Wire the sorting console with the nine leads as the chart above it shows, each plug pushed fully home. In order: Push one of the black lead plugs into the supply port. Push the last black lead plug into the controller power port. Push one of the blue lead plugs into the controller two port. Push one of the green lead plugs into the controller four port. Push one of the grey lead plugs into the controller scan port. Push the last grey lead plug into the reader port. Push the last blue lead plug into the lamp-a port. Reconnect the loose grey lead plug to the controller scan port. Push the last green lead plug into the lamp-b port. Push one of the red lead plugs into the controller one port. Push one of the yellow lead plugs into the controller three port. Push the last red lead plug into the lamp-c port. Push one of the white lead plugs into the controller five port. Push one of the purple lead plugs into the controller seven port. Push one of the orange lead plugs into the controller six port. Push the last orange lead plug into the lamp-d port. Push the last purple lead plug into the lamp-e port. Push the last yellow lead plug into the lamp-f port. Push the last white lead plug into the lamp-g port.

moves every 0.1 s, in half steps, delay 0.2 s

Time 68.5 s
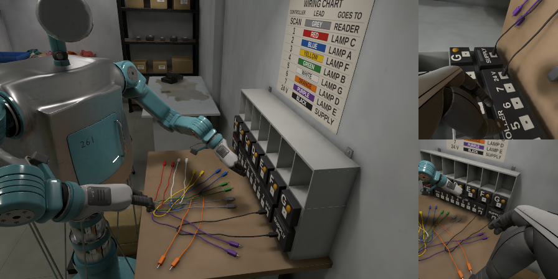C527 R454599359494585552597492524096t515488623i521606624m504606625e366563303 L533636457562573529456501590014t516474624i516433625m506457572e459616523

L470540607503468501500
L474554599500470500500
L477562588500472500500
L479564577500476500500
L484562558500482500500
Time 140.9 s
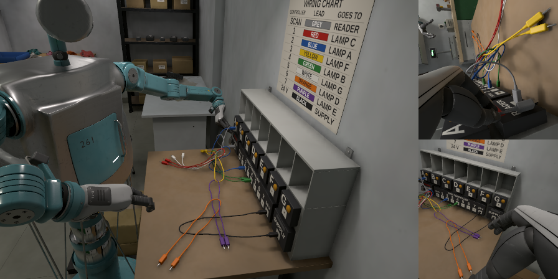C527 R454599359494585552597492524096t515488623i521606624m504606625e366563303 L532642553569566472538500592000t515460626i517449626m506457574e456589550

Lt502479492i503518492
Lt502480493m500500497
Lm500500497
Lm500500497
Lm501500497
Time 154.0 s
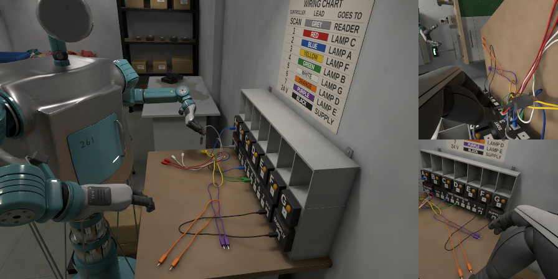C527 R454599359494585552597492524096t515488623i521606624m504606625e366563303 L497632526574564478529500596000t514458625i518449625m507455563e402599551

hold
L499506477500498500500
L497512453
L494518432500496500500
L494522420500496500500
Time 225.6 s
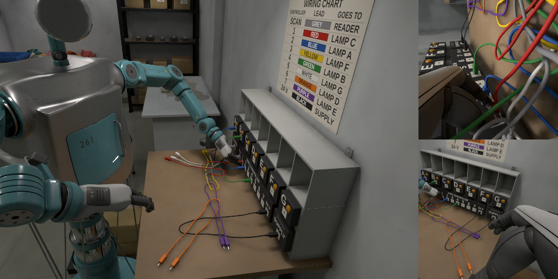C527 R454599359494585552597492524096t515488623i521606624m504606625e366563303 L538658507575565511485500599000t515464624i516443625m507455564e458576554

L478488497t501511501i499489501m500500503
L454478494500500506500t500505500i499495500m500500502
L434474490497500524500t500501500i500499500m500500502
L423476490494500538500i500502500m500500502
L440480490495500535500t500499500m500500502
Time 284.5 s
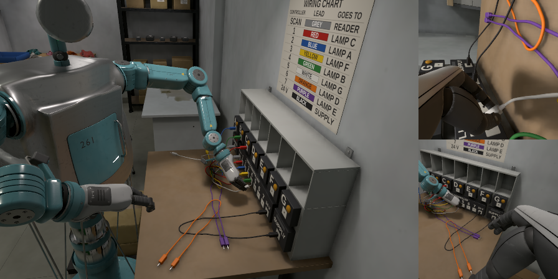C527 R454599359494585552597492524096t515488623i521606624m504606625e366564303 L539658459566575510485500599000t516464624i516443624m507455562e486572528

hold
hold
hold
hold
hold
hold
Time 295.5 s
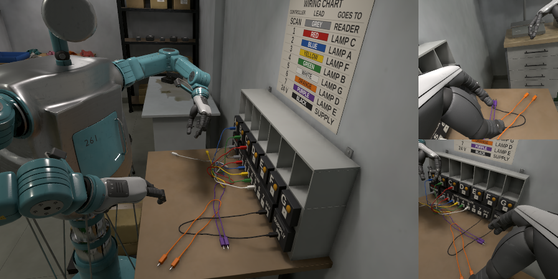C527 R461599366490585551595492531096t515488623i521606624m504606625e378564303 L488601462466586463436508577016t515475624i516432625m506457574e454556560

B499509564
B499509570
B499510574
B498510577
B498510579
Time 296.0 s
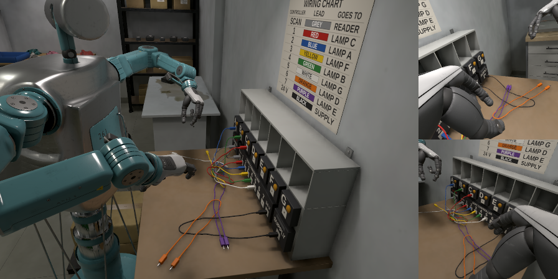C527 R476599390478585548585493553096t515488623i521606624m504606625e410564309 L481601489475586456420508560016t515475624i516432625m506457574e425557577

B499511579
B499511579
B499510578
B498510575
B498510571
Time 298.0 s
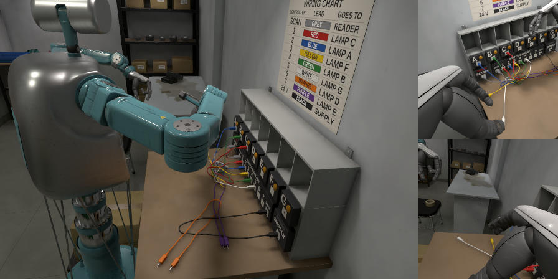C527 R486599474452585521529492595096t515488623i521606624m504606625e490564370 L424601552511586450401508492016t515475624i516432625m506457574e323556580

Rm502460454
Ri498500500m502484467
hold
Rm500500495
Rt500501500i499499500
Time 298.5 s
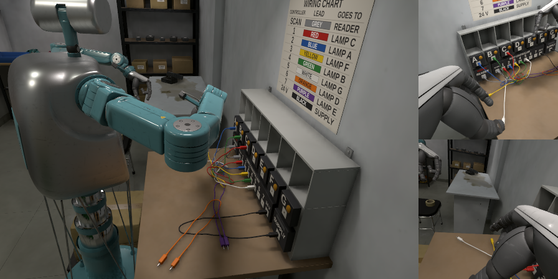C527 R486599474452585521529492595071t515488623i516604624m506544579e490564370 L424601552511586450401508492016t515475624i516432625m506457574e323556580

R511506490501504496500t500506501i499493501
R528514476501510489500t500512501i500489501
R549524458503518482500t500515501i500486501
R566532446503526476500t500513500i500487500
R577540434501532470500t500512500i500487500
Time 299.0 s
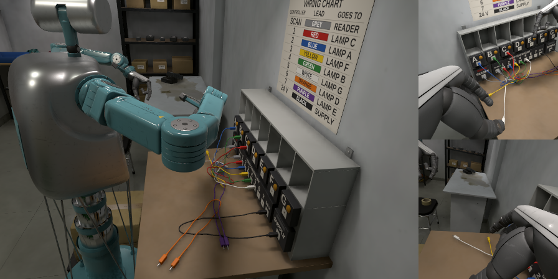C527 R488601472456587523532491594062t515494624i515598625m506544574e488562368 L424601552511586450401508492016t515475624i516432625m506457574e323556580

R582544429497534467500t500513500i500488500
R581546427493534466500t500514500i500487500
R577546428487536468500t500511500i500488500
R572548430484536470500t500509500i500490500e475496483
R565548430480536471500t500508500i500495500
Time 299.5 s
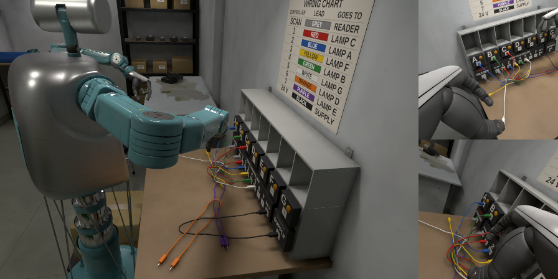C527 R510612456487594530552481583031t515515624i515578625m506544574e476554357 L424601552511586450401508492016t515475624i516432625m506457574e323556580

R561550429476538472500t500499500
R554556423470542474500t501510498i502487497m500500499
R547560421465546476500t500502500i500498500m500500501
R532562420460546480500t500508499i500494499m500499500
R511564420458546487500t500498501i499505501m500500501
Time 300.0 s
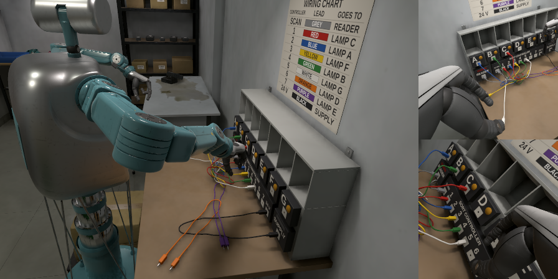C527 R526624438516598513570479568018t515523624i515569625m506544574e472555354 L424601552511586450401508492016t515475624i516432625m506457574e323557580

R484570421458548493500
R465572425458546499500
R451572434461540504500
R450570445468532506500t499500500
R460566461477524506500
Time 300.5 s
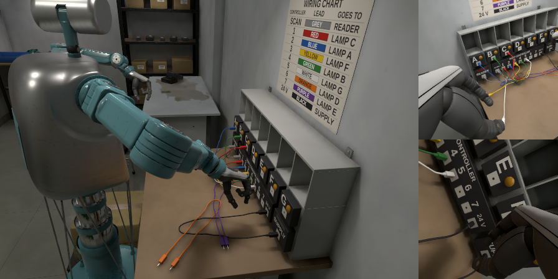C527 R529641415525592470591489541013t516527624i516566625m506544574e479561360 L424601552511586450401508492016t515475624i516432625m506457574e323557580

R473558477485516505500
R487548492
R496534499
R500516500
R500504500
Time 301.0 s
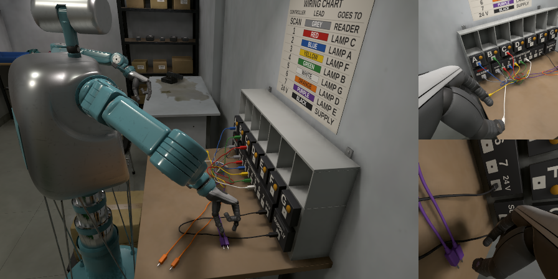C527 R519658403512584447598500521014t515526625i516567625m506544574e486571367 L424601552511586450401508492016t515475624i516432625m506457574e323557580

hold
hold
R511514501496504499500
R520528502491506499500e523518530
R516532503e518522530
R509524501e511514520
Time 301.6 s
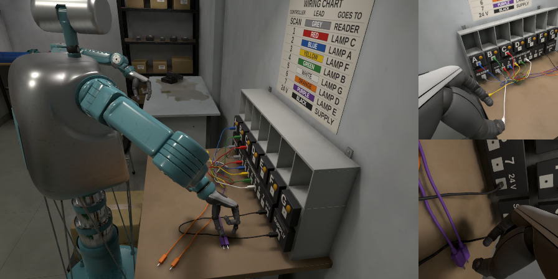C527 R520661403511583445598500520014t515526624i516567625m506544574e487573369 L424601552511586450401508492016t515475624i516432625m506457574e323557580

R506516500e503512509
R516504503500500500500e504502505
R520502502t502500500
R522500503
R520500504
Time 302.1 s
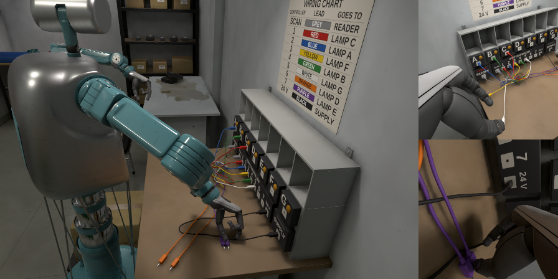C527 R523667404510581443598500518014t513526624i516567625m506544574e490576374 L424601552511586450401508492016t515475624i516432625m506457574e323556580

R518498504
R507492502
R494486500t501501500
R485490499t500501500
R484496497
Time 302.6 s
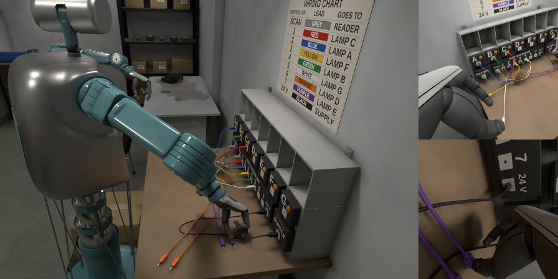C527 R528666404510581443598500518014t515526625i516567625m506544574e491576374 L424601552511586450401508492016t515475624i516432625m506457574e323557580

R489500497
hold
hold
hold
hold
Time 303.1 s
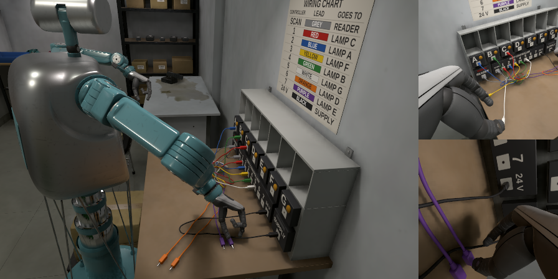C527 R525665404510581443598500518013t516527624i516567625m506544574e490575373 L424601552511586450401508492016t515475624i516432625m506457574e323557580

hold
R501500502
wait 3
R498502501493496498500
R494504500488494496500
R492508501486492496500
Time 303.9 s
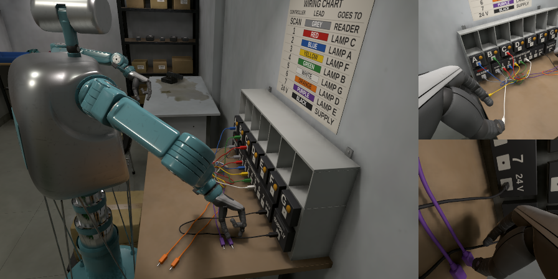C527 R525665404510581443598500518013t516527624i516567625m506544574e490575373 L424601552511586450401508492016t515475624i516432625m506457574e323557580

R494512500486492496500
R497516499
R498518501496498499500
R491510499t500499500
R484506495
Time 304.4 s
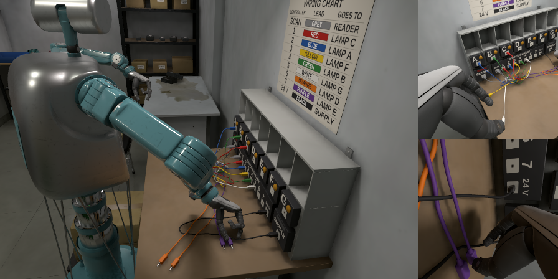C527 R524667404516574435597499524013t515527624i516567625m506544574e492579377 L424601552511586450401508492016t515475624i516432625m506457574e323557580

R481504494
R482502496
R489490497t503499500
R497478499t501499500
R509480503
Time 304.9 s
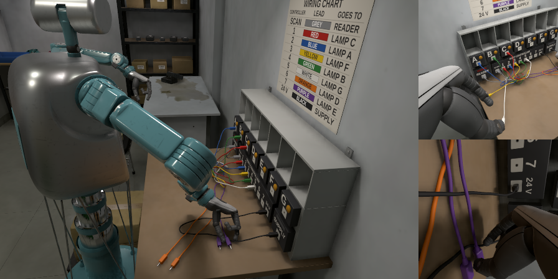C527 R520668403517574435597500524014t514527624i516567625m506544574e491580377 L424601552511586450401508492016t515475624i516432625m506457574e323557580

R515492506
hold
R504500501
hold
hold
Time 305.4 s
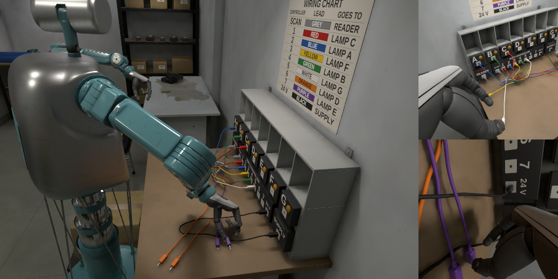C527 R522665404517574435597499524014t516526624i516567625m506544574e491578376 L424601552511586450401508492016t515475624i516432625m506457574e323557580

hold
R497498499509498503500
R494498496519494506500
R494502494525492506500
R494510494525492506500
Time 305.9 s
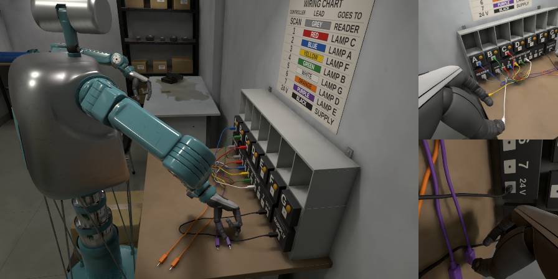C527 R522665404516577438597500525014t516526624i516567625m506544574e490578375 L424601552511586450401508492016t515475624i516432625m506457574e323557580

R496518495516496505500
R497522499
R498518501
R500508500
hold
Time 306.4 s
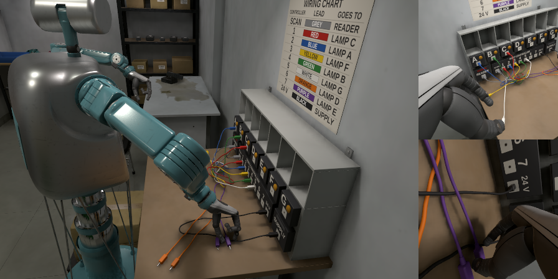C527 R521669403515585450596500529014t516526624i516567625m506544574e487574369 L424601552511586450401508492016t515475624i516432625m506457574e323557580

hold
Rt500505500i500496500
hold
Ri500496500
Rt499504500i500495500
Rt499504500i500495500
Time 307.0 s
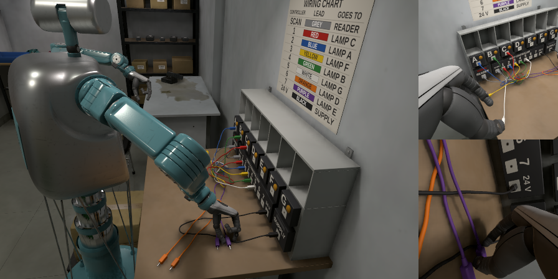C527 R521669403515585450596500529010t516530624i515566626m506544574e487574369 L424601552511586450401508492016t515475624i516432625m506457574e323557580

Rt500504500i501494500
Rt500504500i501493499
Rt500504500i501492499
Rt500499500i501492499
Rt500501500i500496499
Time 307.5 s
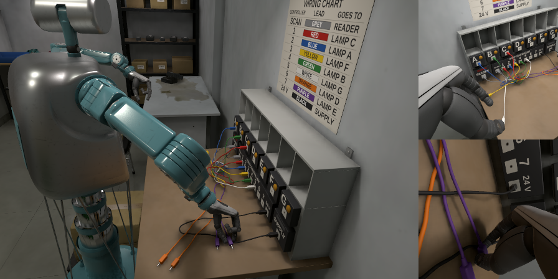C527 R521669403515585450596500529003t515535624i516562626m506544574e487574369 L424601552511586450401508492016t515475624i516432625m506457574e323556580

Rt501507498i502491497m500500499
Rt501513496i502487495m500500497
Rt502515495i503484494
Ri502485495m500500497
Rm500500497
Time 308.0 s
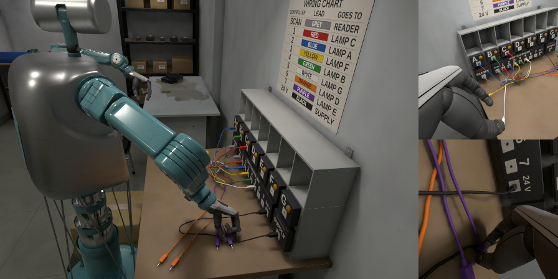C527 R521669403515585450596500529001t515536624i516559626m506544573e487574369 L424601552511586450401508492016t515475624i516432625m506457574e323557580

Rm500500497
Rm500500497
hold
Rm500500497
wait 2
R500478500t502516494i503482493m500500497
R500452500500498500500t502517494
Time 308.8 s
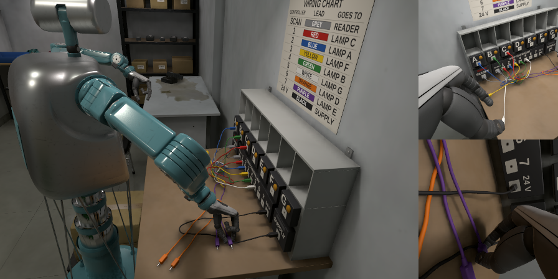C527 R521669403515585450596500529000t515536624i516559626m506544567e487574369 L424601552511586450401508492016t515475624i516432625m506457574e323557580

R505422503500494500500i503482493m500500497
R512408504497486499500m500501498
R525412513495468497500
R535430522494450496500
R535452530494440496500
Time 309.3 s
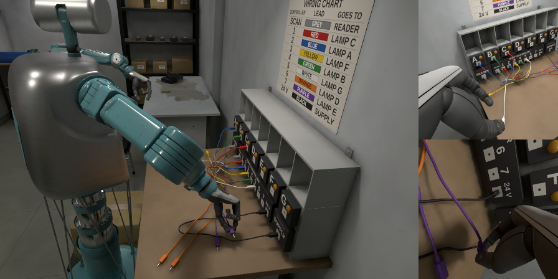C527 R522655404518585451594500534000t515536624i516558626m506545563e483566363 L424601552511586450401508492016t515475624i516432625m506457574e323556580

R531470536494438496500
R524484540494438494500
R518492542496438493500
R513500544497438492500
R509508547497438492500
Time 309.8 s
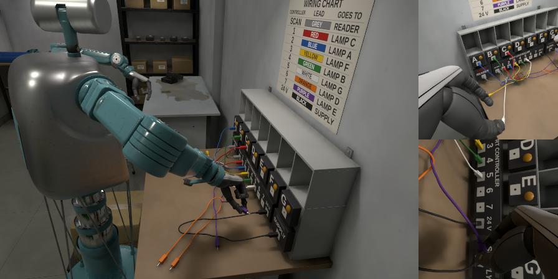C527 R531643412544581462565500576001t515536624i516558626m506545562e476558357 L424601552511586450401508492016t515475624i516432625m506457574e323557580

R508518550498440494500
R509524552498440494500
R507528546500448494500
R506530538500456494500
R511532532501464496500
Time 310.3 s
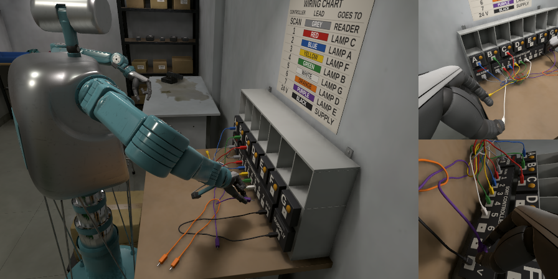C527 R534646426563577490515500599001t515536624i516558626m506545562e478560358 L424601552511586450401508492016t515475624i516432625m506457574e323557580

R521534525499476498500
R527536516499486498500
R529532511499492498500
R526526508500496500500
R520516504e516510518
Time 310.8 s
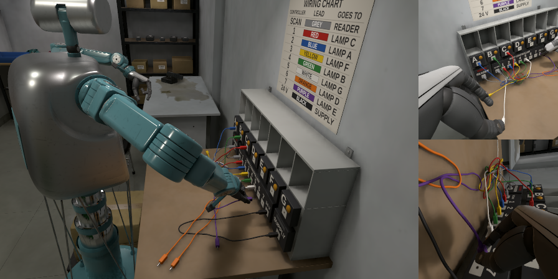C527 R539654435566575508487500599001t515536624i516558626m506545562e484566364 L424601552511586450401508492016t515475624i516432625m506457574e323556580

R509508501
R504500501
hold
hold
hold
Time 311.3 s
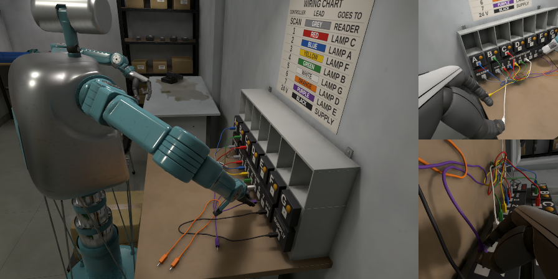C527 R543658436566575510485500599001t515536624i516558626m506545562e487569368 L424601552511586450401508492016t515475624i516432625m506457574e323557580

R502502499501500504500
R506502498500500506500
R508504499498500507500
R508504499498500507500
R509502501
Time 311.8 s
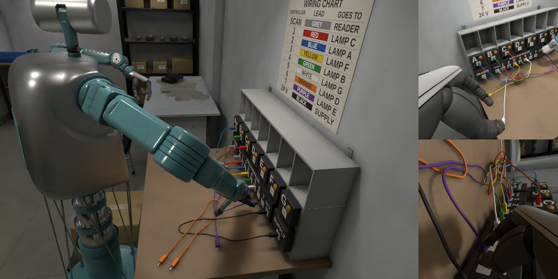C527 R543658436564576510485500599001t515536624i516558626m506545562e487569368 L424601552511586450401508492016t515475624i516432625m506457574e323557580

R511500501
R509500501
R509500501
R506500500
R504498501
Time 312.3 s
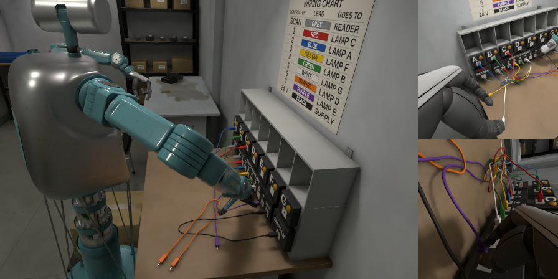C527 R545659436562578509485500599001t515536624i516558626m506545562e489568370 L424601552511586450401508492016t515475624i516432625m506457574e323557580

hold
hold
R504500501t502521492i504478491m500500501
R509500501500502500500t503531485i506469484
R513500502t504534483i507466481
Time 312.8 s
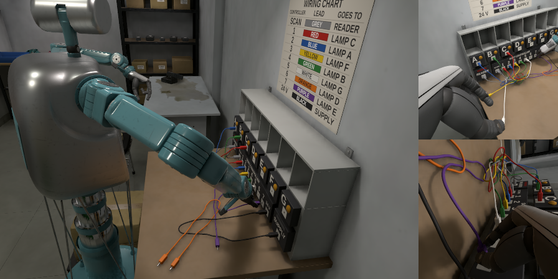C527 R546659436562578509485500599001t515536624i516558626m506545562e489568370 L424601552511586450401508492016t515475624i516432625m506457574e323557580

R518498503t504534483i506466481
R522498501m500500499
R523498501t504534483
R526498502
R528498501
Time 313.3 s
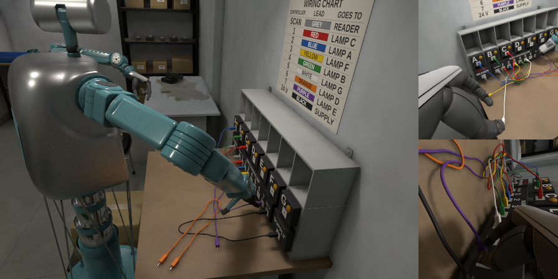C527 R548659436561579509486500599000t516537624i516558626m506545563e491568372 L423601552511586450401508492016t515475624i516432625m506457574e323557580

hold
hold
hold
R510500499t502526488i505473487
R502500499t500509497i501490497
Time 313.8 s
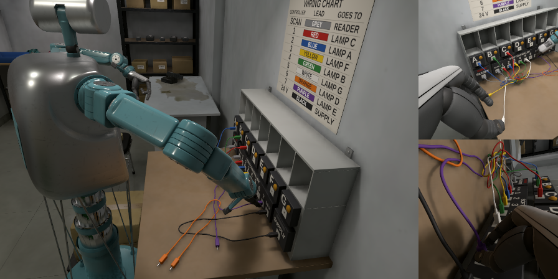C527 R549659436561579509485500599000t517537624i516558626m506545562e492567373 L423601552511586450401508492016t515475624i516432625m506457574e323557580

R502500499t500499500i500501500
R500498500
R487484498t500499500i500502500
R471470495t500498500i500501500
R464462493t500495499i500505499m500500502
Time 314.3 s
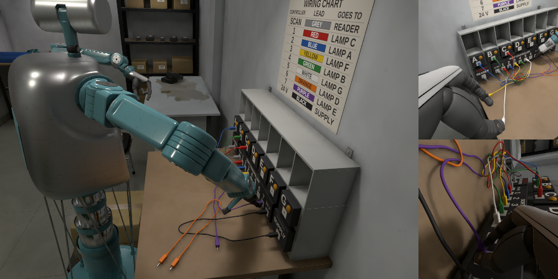C527 R548658436562578509486500599003t517535624i516560626m506545562e491568372 L424601552511586450401508492016t515475624i516432625m506457574e323557580

R466464494t499492500i499507499m500497504
R470464497m500497506
R470464497i499503500m500499504
R463454497m500500504
R452436495e454470463 Le501500502
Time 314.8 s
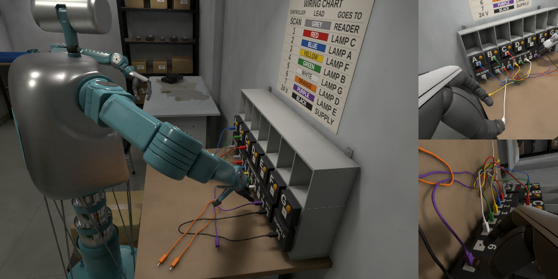C527 R540649435562578509486500599012t516527624i515567625m506543567e483564364 L424601552511586450401508492016t515475624i516432625m506457574e323557580

R449424494
R454430494m500500502
R463446497m500500502
R474460498m500500502
R482476497m500500502
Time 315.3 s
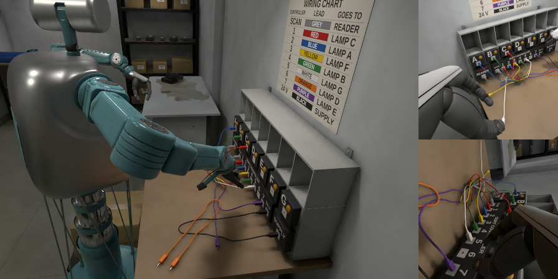C527 R528632433562578509486500599014t516526624i515568625m507543571e472557354 L424601552511586450401508492016t515475624i516432625m506457574e323557580

R491490499m500500502
Rm500501502
hold
hold
hold
R501498502
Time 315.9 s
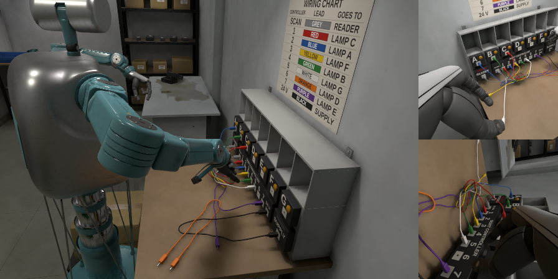C527 R525627433562578509486500599014t516526624i515568625m507543574e467555352 L424601552511586450401508492016t515475624i516432625m506457574e323557580

R500496506502498499500
R499492515506496500500
R499488522509496501500
R499484530511496503500
R497478537513496502500
R496472546518496503500
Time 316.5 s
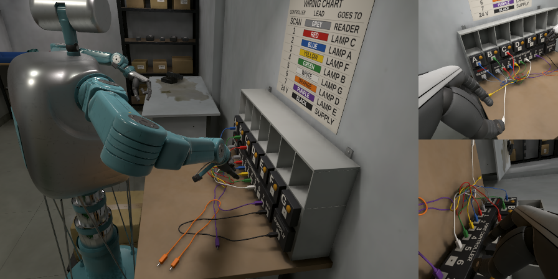C527 R525625437561578514484495599014t516526624i515568625m507543574e468555352 L424601552511586450401508492016t515475624i516432625m506457574e323557580

R496466552522494501500
R497462556524494503500
R498456558526496502500
R501450561530498503500
R502442563532498502500
